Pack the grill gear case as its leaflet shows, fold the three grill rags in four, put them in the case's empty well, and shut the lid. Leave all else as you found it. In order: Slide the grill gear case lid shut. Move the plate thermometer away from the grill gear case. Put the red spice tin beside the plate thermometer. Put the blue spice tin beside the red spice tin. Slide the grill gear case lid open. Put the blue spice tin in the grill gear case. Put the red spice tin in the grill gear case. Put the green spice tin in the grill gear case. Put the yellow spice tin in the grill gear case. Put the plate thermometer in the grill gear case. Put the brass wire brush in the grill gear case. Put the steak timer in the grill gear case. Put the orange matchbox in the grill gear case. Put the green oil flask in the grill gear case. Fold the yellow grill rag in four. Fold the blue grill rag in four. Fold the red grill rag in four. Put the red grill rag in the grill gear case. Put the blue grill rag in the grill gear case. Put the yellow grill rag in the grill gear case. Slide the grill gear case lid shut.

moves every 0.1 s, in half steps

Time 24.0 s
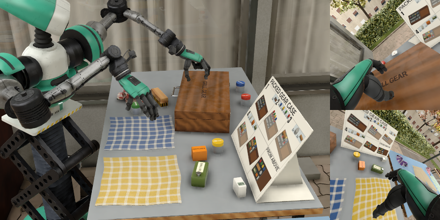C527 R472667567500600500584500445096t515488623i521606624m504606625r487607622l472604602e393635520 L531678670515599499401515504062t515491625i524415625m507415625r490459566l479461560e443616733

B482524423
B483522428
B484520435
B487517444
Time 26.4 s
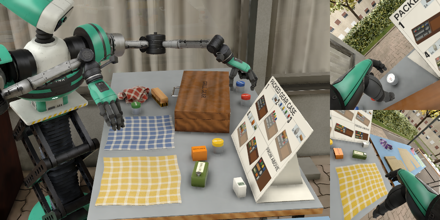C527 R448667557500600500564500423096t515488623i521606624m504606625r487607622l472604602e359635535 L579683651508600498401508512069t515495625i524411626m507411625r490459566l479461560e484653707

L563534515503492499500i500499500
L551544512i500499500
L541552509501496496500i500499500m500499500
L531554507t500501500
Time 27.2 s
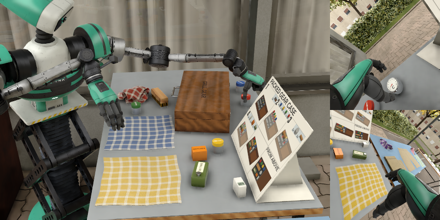C527 R448667557500600500564500423096t515488623i521606624m504606625r487607622l472604602e359635535 L593699655508600499401508507074t515497625i524409626m506409625r490459566l479461560e488660692

hold
hold
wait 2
L501498498
hold
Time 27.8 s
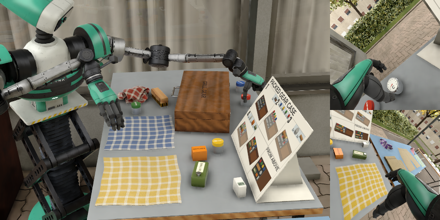C527 R448667557500600500564500423096t515488623i521606624m504606625r487607622l472604602e359635535 L593698655509600499401509507074t515497625i524409626m506409625r490459566l479461560e488660692

hold
hold
L499510502m500501500
L500522504t500495500i500503500m500503500r500500499l500500499
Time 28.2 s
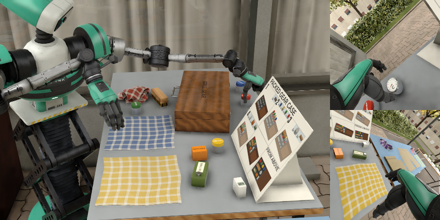C527 R448667557500600500564500423096t515488623i521606624m504606625r487607622l472604602e359635535 L593700655509600500401509507073t515497625i524409626m506409625r490459566l479461560e488661692

L500536504t500501500i500499500m500501500r500501500l500501500
L501540503t500494500i500503500m500504500r500500499l500500499
L501544503t500500499i500501500m500501500r500500501l501500500
L500542504t500496500i500502500m500502500
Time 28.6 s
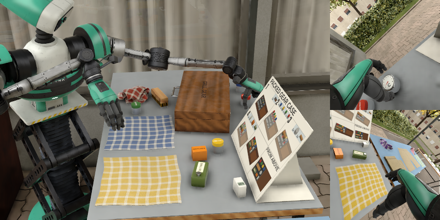C527 R448667557500600500564500423096t515488623i521606624m504606625r487607622l472604602e359635535 L594708655508600499401508507067t515494624i524411626m506412625r490460565l479461559e487663691

L500532504t500501500m500499500
L500522504t500501500
L499512502
L500504500500502500500
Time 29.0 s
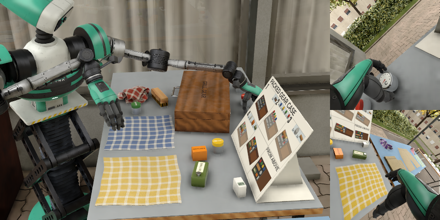C527 R448667557500600500564500423096t515488623i521606624m504606625r487607622l472604602e359635535 L594713656509600499401509507068t515494624i524412626m506412625r490460566l479461559e487665691

hold
hold
Lt500497500i500502500m500503500
Lt500495500i500504500m500505500
Lt500495500i500504500
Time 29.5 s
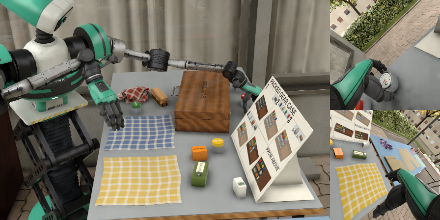C527 R448667557500600500564500423096t515488623i521606624m504606625r487607622l472604602e359635535 L594712656509600499401509508064t515492624i524413626m506414625r490460566l479461559e487665690

Lt500495500i500504500m500505500
Lt500496500i500504500m500505500
Lt500496500i500504500m500505500
Lt500496500i500505500m500505500
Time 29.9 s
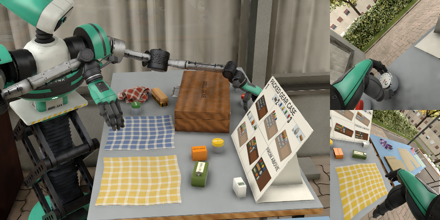C527 R448667557500600500564500423096t515488623i521606624m504606625r487607622l472604602e359635535 L594712656509600499401509508054t515488624i524418626m506420625r490460566l479461559e487665690

Lt500501500i500505500m500505500
Li500505500m500505500
Li500506500m501500500
Li500506500
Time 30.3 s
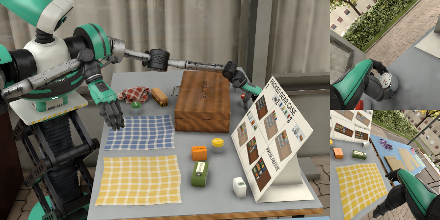C527 R448667557500600500564500423096t515488623i521606624m504606625r487607622l472604602e359635535 L594712656509600499401509508049t515488624i524424626m506425625r490460566l479461559e487665690

Li500506500
Lt500493499i500502499m500504499r500500499
Lt501485499i499504499m499508499r500500497l500500498
Lt501479497i499507498m499510497
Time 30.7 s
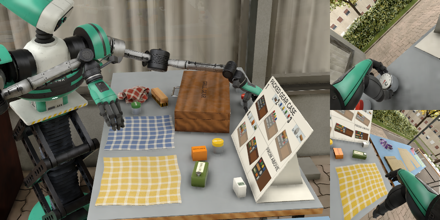C527 R448667557500600500564500423096t515488623i521606624m504606625r487607622l472604602e359635535 L594712656509600499401509508047t515487624i524426625m507426625r490460565l479461559e487665690

Lt501482498m499508498r500500497l501500497
Lt501482497i499511498m500509498r500500497
Ll501500498
Lr500500497l500500498
Li499510498l500500498
hold
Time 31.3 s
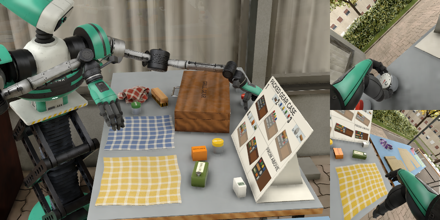C527 R448667557500600500564500423096t515488623i521606624m504606625r487607622l472604602e359635535 L594712656509600499401509508045t515486624i524427625m506427625r490460560l479461554e487665690

Lr500499497l500499498e496512494
Le494520487
L498500499e493522485
L498496499r499499498l500499499e494516487
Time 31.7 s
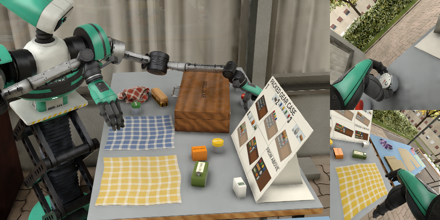C527 R448667557500600500564500423096t515488623i521606624m504606625r487607622l472604602e359635535 L594712656509600499401509508045t515486624i524427625m506426625r490459557l479460552e486668688

L498482499e498506495
L500464500
L500444500r500498499l500499499
L500432500
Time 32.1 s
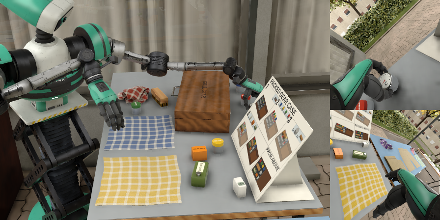C527 R448667557500600500564501423096t515488623i521606624m504606625r487607622l472604602e359635535 L594706656509600499401509508045t515486624i524427625m506426625r490458556l478459552e486667688

L497428503
L490428505
L479424509
L470426519
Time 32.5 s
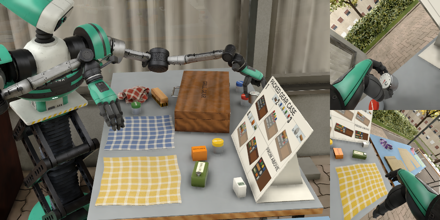C527 R448667557500600500564501423096t515488623i521606624m504606625r487607622l472604602e359635535 L592692657509600499401509508045t515486624i524427625m506426625r490457556l478458551e487664692

L463432531500498500500
L458444540499494502500
L454460551499492502500
L450476560499490502500
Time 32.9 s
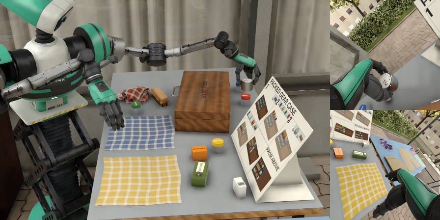C527 R448667557500600500564501423096t515488623i521606624m504606625r487607622l472604602e359635535 L584680665509600500401509505045t515486624i524427625m506427625r490457556l478458551e483661704

L447488568499488502500
L443496573499486502500
L441500580499484502500
L440500587501482503500
